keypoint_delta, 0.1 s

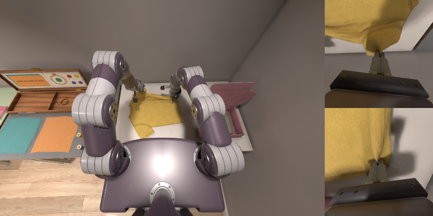R 89 845 533, 1 100 -1, -14 1 99, 4. L -163 745 555, 2 86 51, -98 -9 20, 4. Base. Head 0 62. Camera 1643, 0 88 47, 100 0 0

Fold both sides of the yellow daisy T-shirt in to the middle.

R500503499504500470495500530 L500500500504500499496499501 B500500500
